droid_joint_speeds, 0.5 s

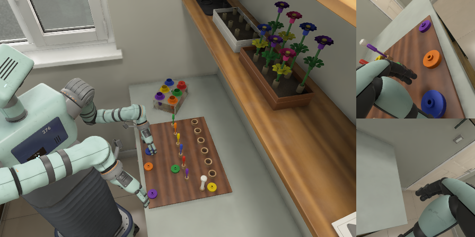R joints 126 34 -99 95 -115 80 -114, 481 38 363, 0 0 -100, 100 0 0, 81, tips 13 -10 103, 18 89 104, 3 90 105. L joints -23 12 29 133 80 -102 -4, 247 368 52, 0 0 -100, -94 35 0, 78, tips 13 6 105, 18 -85 105, 3 -84 105. Torso joints 339. Base. Camera 782 -175 1096, -37 57 -74, 83 55 1

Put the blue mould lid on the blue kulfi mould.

[0.00, 0.00, 0.00, 0.00, 0.00, 0.00, 0.00, 0.00, 0.000, 0.000, 0.000, 0.000, 0.000, 0.000, 0.000, 0.000, 0.000, -0.07, 0.04, -0.12, -0.15, -0.14, 0.30, -0.19, 0.55, 0.000, -0.037, 0.001, 0.000, 0.042, 0.000, 0.000, 0.040, 0.000, 0.001, 0.000, 0.000, 0.000]
